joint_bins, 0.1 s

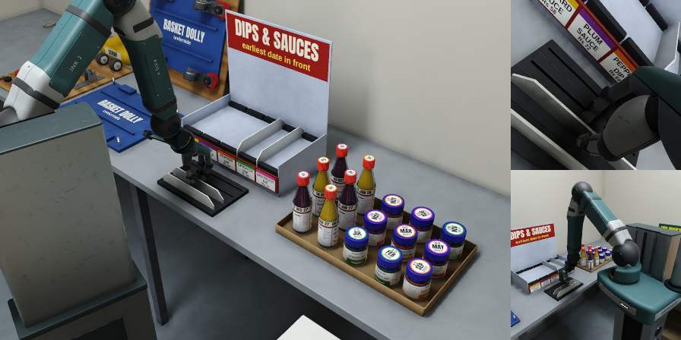R joints 78 42 130 -21 -5, 162 -410 45, -8 12 -99, 28 -95 -14, 12, tips 15 33 125, 24 60 126, 7 60 126. Torso joints 742. Base. Camera -999 79 963, 70 -41 -58, -52 -85 -3

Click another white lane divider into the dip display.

128 128 128 128 128 8 128 130 128 128 126 128 128 127 128 128 128 128 128
